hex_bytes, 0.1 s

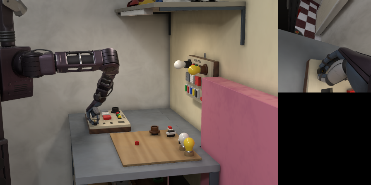R -230 511 1942, 22 97 -9, -90 23 36, 12, tips 11 26 104, 20 51 105, 5 50 104, -8 34 49, -18 34 44. Base. Camera 564, 0 18 98, 100 2 0

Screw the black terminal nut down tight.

7F57FC8037F3888A4AFFF80080080080080080080080080080180C7F8800800800800800800
